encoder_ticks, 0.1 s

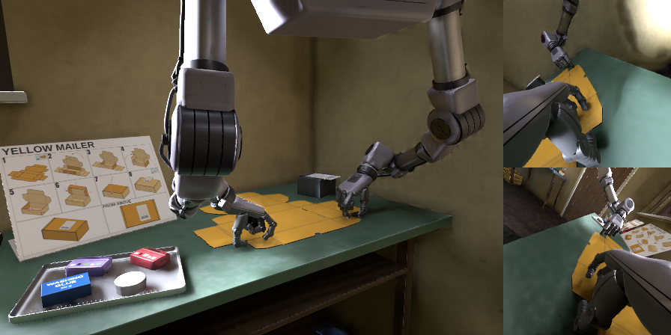R joints 0 22 64 -116 88 56, 312 -250 775, -2 12 -99, -23 96 12, 26, tips 16 19 108, 23 75 109, 5 44 74, -11 40 66, -27 37 60. L joints -25 6 90 -125 63 81, 228 96 776, 3 -12 -99, -23 97 -12, 26, tips 16 -18 108, 23 -75 109, 5 -44 74, -11 -40 66, -27 -37 60. Torso joints 571. Base. Camera -532 334 1109, 94 -29 -17, -30 -95 -3
2044,2300,2773,727,3044,2684,26,16,19,108,23,75,109,5,44,74,-11,40,66,-27,37,60,1767,2119,3073,630,2769,2971,26,16,-18,108,23,-75,109,5,-44,74,-11,-40,66,-27,-37,60,571,0,0,2048

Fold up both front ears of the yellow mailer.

2051,2295,2750,720,3040,2667,26,16,18,108,23,74,109,5,44,74,-11,41,66,-27,37,60,1772,2116,3051,633,2760,2955,26,15,-18,108,23,-75,109,5,-44,74,-11,-40,66,-27,-37,60,571,0,0,2048
